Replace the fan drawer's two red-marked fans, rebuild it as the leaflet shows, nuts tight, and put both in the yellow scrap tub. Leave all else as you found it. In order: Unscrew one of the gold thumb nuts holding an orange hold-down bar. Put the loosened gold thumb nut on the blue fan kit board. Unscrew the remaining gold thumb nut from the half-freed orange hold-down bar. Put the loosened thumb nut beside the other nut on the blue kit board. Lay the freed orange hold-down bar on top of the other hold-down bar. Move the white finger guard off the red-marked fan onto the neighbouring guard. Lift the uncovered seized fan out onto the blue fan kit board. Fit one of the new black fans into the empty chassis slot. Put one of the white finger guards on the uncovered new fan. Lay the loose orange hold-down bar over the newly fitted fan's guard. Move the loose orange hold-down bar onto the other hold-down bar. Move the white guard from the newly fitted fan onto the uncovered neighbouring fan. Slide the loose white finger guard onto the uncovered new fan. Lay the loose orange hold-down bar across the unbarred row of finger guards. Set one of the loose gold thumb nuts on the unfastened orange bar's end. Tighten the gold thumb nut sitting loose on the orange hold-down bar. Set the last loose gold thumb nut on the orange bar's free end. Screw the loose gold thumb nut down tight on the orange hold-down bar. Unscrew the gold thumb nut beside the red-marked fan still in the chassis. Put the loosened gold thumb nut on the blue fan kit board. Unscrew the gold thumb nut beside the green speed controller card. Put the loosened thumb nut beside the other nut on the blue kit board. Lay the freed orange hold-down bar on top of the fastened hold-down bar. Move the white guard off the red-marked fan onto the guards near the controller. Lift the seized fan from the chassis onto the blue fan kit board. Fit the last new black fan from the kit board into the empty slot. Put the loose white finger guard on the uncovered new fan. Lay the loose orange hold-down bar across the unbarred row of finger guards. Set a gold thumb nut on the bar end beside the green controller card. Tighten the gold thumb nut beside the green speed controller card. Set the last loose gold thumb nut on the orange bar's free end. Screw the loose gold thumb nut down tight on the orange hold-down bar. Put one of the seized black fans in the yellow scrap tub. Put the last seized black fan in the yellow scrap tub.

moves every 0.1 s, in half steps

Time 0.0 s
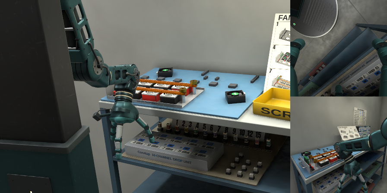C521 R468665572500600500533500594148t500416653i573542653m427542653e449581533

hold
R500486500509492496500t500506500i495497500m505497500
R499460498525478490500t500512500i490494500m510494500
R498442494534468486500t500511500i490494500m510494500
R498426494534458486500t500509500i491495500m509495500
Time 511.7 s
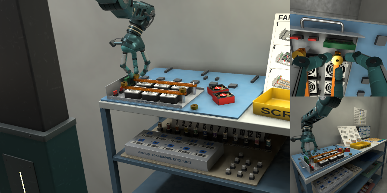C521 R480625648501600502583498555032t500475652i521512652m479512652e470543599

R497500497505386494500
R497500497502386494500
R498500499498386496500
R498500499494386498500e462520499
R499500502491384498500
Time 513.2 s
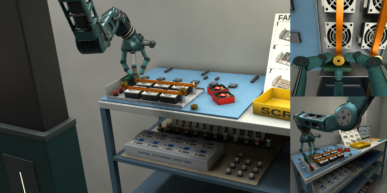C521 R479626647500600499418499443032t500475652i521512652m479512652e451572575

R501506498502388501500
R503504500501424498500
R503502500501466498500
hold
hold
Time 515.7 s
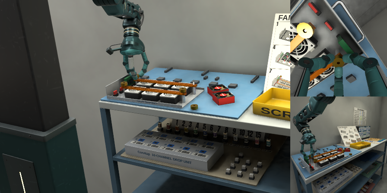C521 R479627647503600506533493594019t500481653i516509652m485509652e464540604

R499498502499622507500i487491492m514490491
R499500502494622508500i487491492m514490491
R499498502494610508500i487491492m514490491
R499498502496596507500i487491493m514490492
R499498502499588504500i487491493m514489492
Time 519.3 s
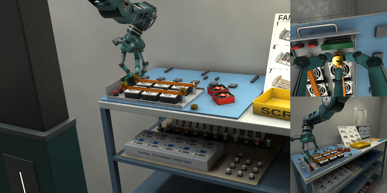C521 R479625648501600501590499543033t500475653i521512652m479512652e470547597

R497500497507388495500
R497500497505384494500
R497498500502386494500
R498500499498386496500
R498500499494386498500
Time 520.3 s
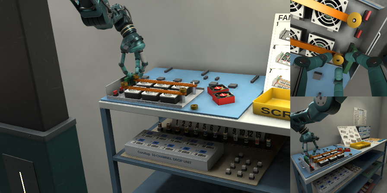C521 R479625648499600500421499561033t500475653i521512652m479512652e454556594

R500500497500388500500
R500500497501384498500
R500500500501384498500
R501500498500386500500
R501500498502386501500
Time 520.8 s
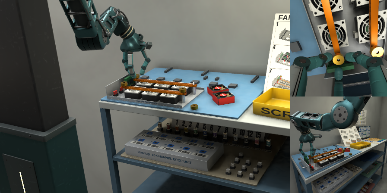C521 R479625647500600499407499464033t500475653i521512652m479512652e451571577

R501504498502384501500
R503506500503398500500
R502504501501440498500
R502502501501480498500
hold
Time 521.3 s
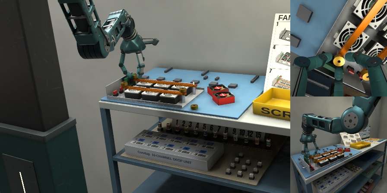C521 R479626648500600500451500413033t500475653i521512652m479512652e452575569

hold
hold
hold
R500500497
R500500497
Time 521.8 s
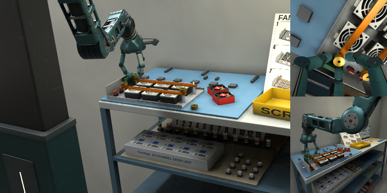C521 R479626647500600500451500413033t500475653i521512652m479512652e452575568

hold
hold
R500504500499502502500t500505499i497498500m503498500
R500506500499504502500t500506499m504498500
R500504500500504500500t500505500i496498500
R500502500500504500500t500504500i496498500m504498500
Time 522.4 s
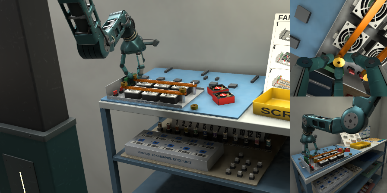C521 R479627647500600500449500414025t500480652i519511652m482510652e452575569

R500502500500506500500t500498500i496498500m504498500
R500502500498516499500t500498500i496498500m504498500
R498500499498554499500t500504499i497498499m503498499
R500500500500594500500t500510497i491495495m509495495
R500500503500616500500t500515494i485492491m515491491
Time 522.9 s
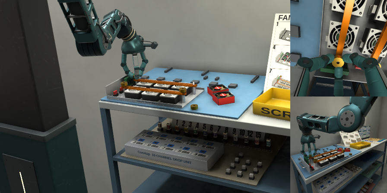C521 R479627647499600500415499448020t500481652i516509652m484509652e451573572

R500500503498622499500i485491491m516491491
R500500503498624499500
R500500503500624500500
R500498503500622500500
R500498503500624500500
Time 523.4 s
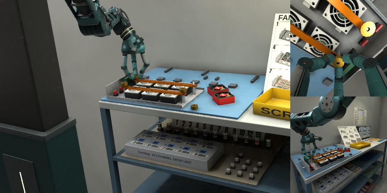C521 R479627647500600500415499553019t500482652i515509652m485509652e452560590

R502498501502624501500
R502498501504624501500
R503498500509624502500e547402556
R501498498510626503500
R501498498509624505500
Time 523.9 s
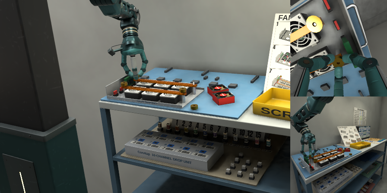C521 R479627647503600506510494599019t500482652i515509652m484509652e462539605

R502498501505624507500i486493492m516492491
R502498501498622509500i485493492m516492491
R502498501495620509500i485493492m516492491e537512482
R502498501495610509500i485493492m516492491
R502498501496598507500i485493492m516492491
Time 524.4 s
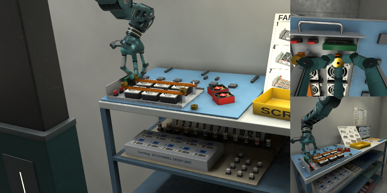C521 R479627647502600500591499542019t500482652i516509652m485509652e470544599

R500498500499590504500t500513494i485493492m516492491
R500498500502600501500i485493492m516493491
R500498500503614500500i485494492m516493491
R500498500503622500500i485494492m516493491
R500498500504626501500i485494492m516493491
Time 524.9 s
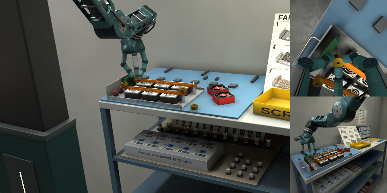C521 R479627647501600498586498449019t500482652i515509652m485509652e466563582

R498498499504626501500i485494492m516493491
R498498499503624500500i485494493m516493492
R498498499501622498500i485494493m516493492
R497498500503616497500i485494493m516493492
R499498502504582498500i485495492m516493491
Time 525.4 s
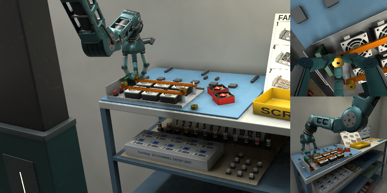C521 R479627647500600498497498400019t500482652i515509652m485509652e457574569

R499496502504536498500i485495492m516493491
Ri485495492m516493491
Rt500512494i487496494m514495493
Rt500510496i490498496m512496495
Ri490498496m512496495
Ri489498495m512496494
R497494503i489498495m512496494
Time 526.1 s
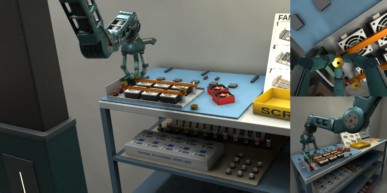C521 R479627647500600499490499401020t500482652i516509652m484509652e455575568

Ri489498495m512496494
Rt500510495i488497495m513496494
Rt500511494i486496493m515495492
Rt500513494i484496493m516494492
Rt500511495i487496494m514495493
Rt500504498i495499498m505498498
R499494504502498501500t500499500i501500500m499500500
R499492504502494501500t500499500i501501500m499501500
R499490502500486500500t500498500i501501500m498501500
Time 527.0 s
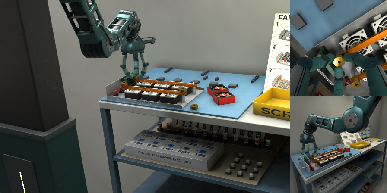C521 R479627648500600500492500400023t500481652i518510653m483510653e455574568

R500490500500452500500t500497500i501501499
R500492500500412500500t500495500i503502499m497502500
R503496500500390500500m497502500
R503498500499386502500
R502500501500386503500i501501501m498501500
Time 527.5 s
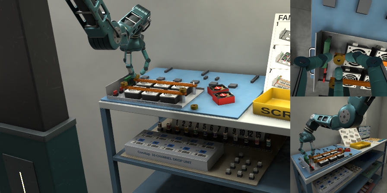C521 R479625647500600499561499421031t500476652i521512652m480512652e462570574

R500500503502384501500
R500500500502384501500
R500498500500386500500
R500498500499394502500
R499500502499406502500
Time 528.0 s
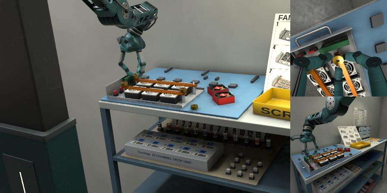C521 R479625648500600500598500519033t500476652i522512653m479512652e469554591

R499500502500406500500
R498500499505398497500
R497498497507390495500
R497500495507386495500
R497498497501384496500
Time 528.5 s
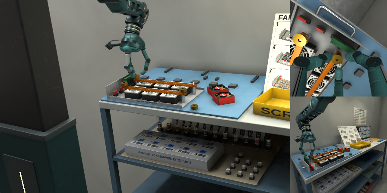C521 R479625648501600506541494591033t500476652i522512653m479512652e467538604

R498500499498384496500
R499500502494386498500e460522500
R500502500491386498500
R498502499491388498500
R498500499494392498500
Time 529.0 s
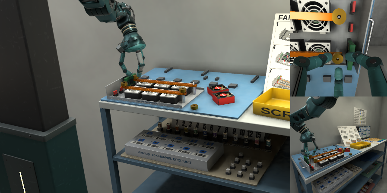C521 R479625648499600500443499582033t500476652i522512653m479512652e457547601

R500500497498396499500
R500500497500394500500
R500500497500388500500
R500500500500386500500
R500500500500386500500
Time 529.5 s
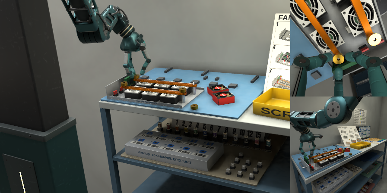C521 R479625648499600499400499508033t500476652i522512653m479512652e451566584

R500500500502384501500
R501502498502386501500
R501504498502386501500
R501506498503392500500
R503504500503430500500
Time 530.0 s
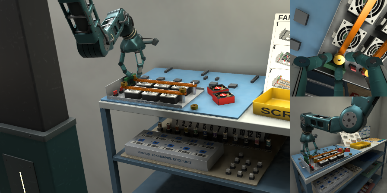C521 R479626648499600500447500415033t500476652i522512653m479512652e452574570

R503502500501474498500
hold
hold
hold
hold
hold
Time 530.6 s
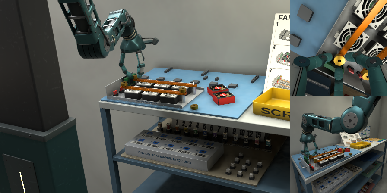C521 R479626648500600500451500413033t500476652i522512653m479512652e453575569

R500502497
hold
R501502498
hold
hold
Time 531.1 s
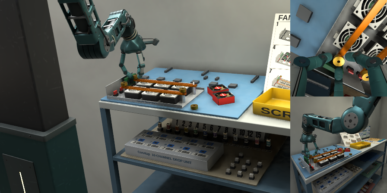C521 R479626647500600500451500413033t500476652i522512653m479512652e453575569

R500504500500502500500t500504500i496498500m504498500
R500506500500504500500i495497500
R500504500500504500500t500504500m504498500
R500502500500504500500t500504500i495497500m504498500
R500502500500506500500t500504500i495497500m504497500
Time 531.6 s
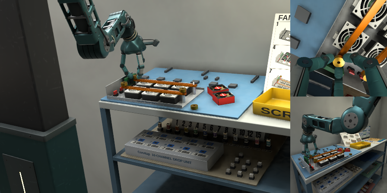C521 R479627647500600500448500414023t500481652i517510653m482510653e452575569

R500500500500516500500t500502500i499500500m500500499
R500502500499554502500t500504498i493496496m506496497
R500502500499592502500t500508496i488493493m512493494
R499500502498616499500t500510495i487493492m513492493
R499500502498622499500t500510495i486492492m514492493
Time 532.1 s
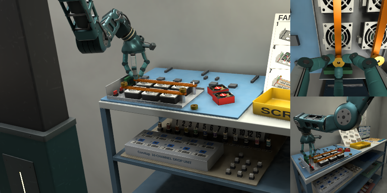C521 R479627647499600499406499466020t500482652i515509652m484509652e451572575

R499500502500624497500t500511495i485491492m515491492
R499498502498624499500t500512495i484491491m515491492
R499498502500624500500
R500500503500624500500
R500498503503624500500
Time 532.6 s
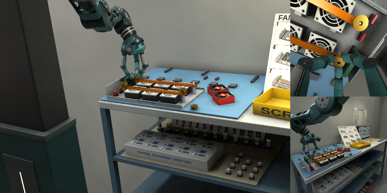C521 R479627647500600500428500570019t500482652i515509652m484509652e454556594

R499498502506624502500
R499498502510624503500
R500498500510626503500
R500498503509626505500
R500498503505624507500
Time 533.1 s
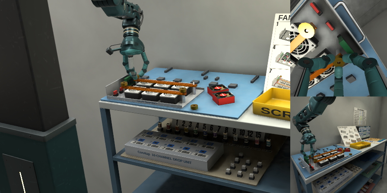C521 R479627647503600506520494598019t500482652i515509652m484509652e464541603

R502498504499624507500
R502498504495624509500e535510480
R502498504495608509500
R502498504498590506500
R503498503500578503500
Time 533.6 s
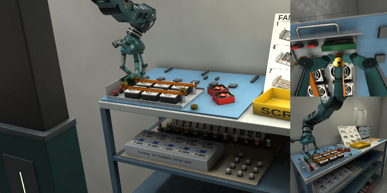C521 R479627647501600499595500530019t500482652i516509652m484509652e470547597

R503498503502588501500
R503498503503608500500
R502498501503620500500
R502498501504624498500
R503498500504626498500
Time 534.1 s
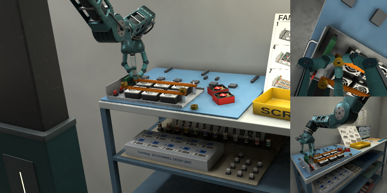C521 R479627647500600498577498436019t500482652i515509652m484509652e465566579

R503498500504626498500
R503498500504622498500
R501498498504618498500
R502498501504594498500
R502498501504550498500
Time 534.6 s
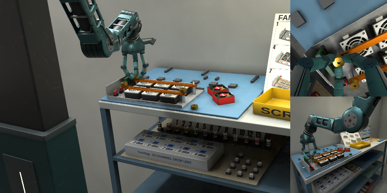C521 R479627647499600499496499400019t500482652i515509652m484509652e456574568

hold
hold
R500498500500498500500t500510495i487492493m512493494
R500498500500496500500t500504498i495497498m505497498
R500494500500494500500t500499500i501500500m499500500
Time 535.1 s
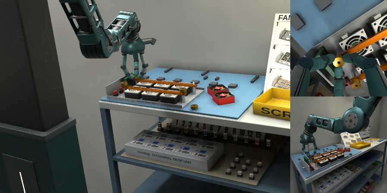C521 R479627647500600500491500400021t500482652i516509653m484509652e455575568

R500492500500484500500t500499500
R500490500500448500500t500498500i501501500m499501500
R501490498500410500500t500498500i501501500m498501500
R502494501500390500500t500496500i504502500m496502500
R502498501502384501500t500496500
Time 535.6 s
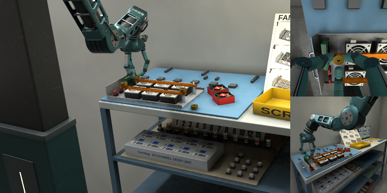C521 R479625647501600499554499416028t500478652i519511653m481511652e460572571

R502500501500384503500
R502500501502386501500
R500498503500384500500
R499498502500386500500
R499498502499396502500
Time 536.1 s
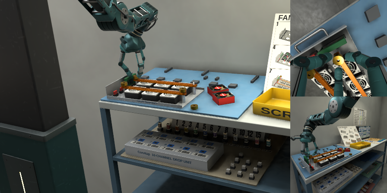C521 R479625647500600500600500503032t500475652i521512653m479512652e468558587

R500500500499406502500
R500500500501406498500
R498500499507396495500
R497500497508388494500
R497500497505386494500
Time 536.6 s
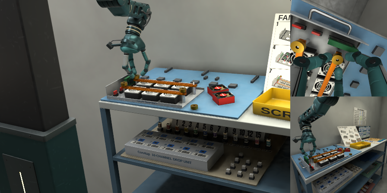C521 R479626648502600505557495582032t500475652i521512653m479512652e468541601

R497498497501386496500
R498500499497384497500
R500500500494384498500e463522500
R500500503491386498500
R498500499491388498500
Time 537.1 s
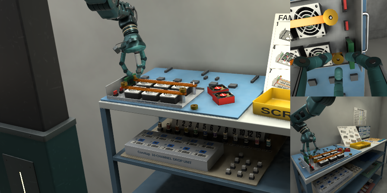C521 R479625648499600502458498591032t500475652i521512653m479512652e459543603

R498500499494394498500
R498502496498398499500
R500500497500394500500
R500500497500388500500
R501500498500386500500
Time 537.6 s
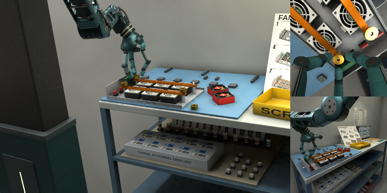C521 R479625647499600499401499516032t500475652i521512653m479512652e451563587

R501500498501386498500
R501500498503386500500
R498502499502384501500
R500504500500384500500
R503506500501396498500
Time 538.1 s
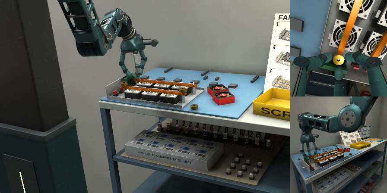C521 R479626647500600499436499423032t500475652i521512653m479512652e451573571

R503504500503436500500
hold
R500500500
hold
Rt500503500i496498500m503498500
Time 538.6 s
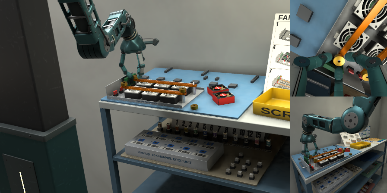C521 R479626647500600500451500413032t500475652i521512653m479512652e453575568

R500506500498502499500t500505500i495497500m504498500
R500510500498504499500i495497500m504498500
R500506500500504500500t500505500i495497499m504497500
R500502500500506500500t500505500i499499499m504497500
R500500500500508500500t500505500m500500499
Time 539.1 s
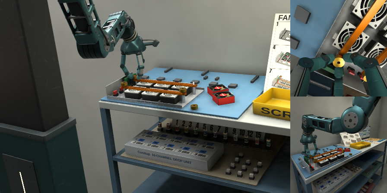C521 R479627647500600500449500414022t500481653i517510653m483510653e452575569

R499500502500518500500t500503498i494496497m505497497
R500502500500556500500t500507496i487492494m511494494
R498502499497594500500t500510494i483490491m515491492
R499500502498612499500t500512494i483490491m516491492
R500500503500616497500t500513493
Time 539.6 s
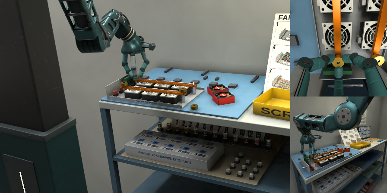C521 R479628647499600499406499466019t500482652i515509652m485509652e451571575

R500500503500616497500
R500500503498616499500t500513494
R500500503500616500500
R500498500500612500500
R500498500500596500500
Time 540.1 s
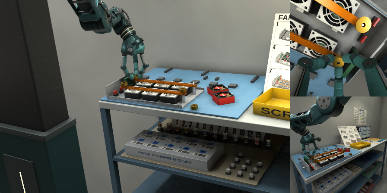C521 R479628647500600500422500562019t500482652i515509652m485509652e453557593

R502500501500582500500
R502500501502576501500
R500498500507588501500
R500498500512604502500
R500498500512614502500
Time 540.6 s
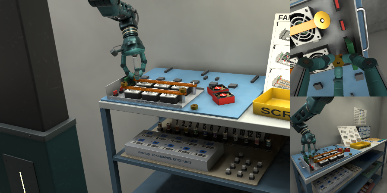C521 R479628647501600506492495600019t500482652i515509652m484509652e461540604

R500500500507616504500
R500500500503616505500
R500500503499616507500e536506486
R500500503494616508500
R500498503491610508500
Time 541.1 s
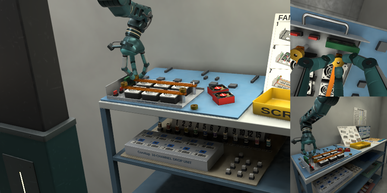C521 R479628647502600502582497557019t500482652i515509652m484509652e469541601

R499498502494574508500
R499498502499530504500i485490492m515490492
Ri484490491m515490491
R500500503500502500500
hold
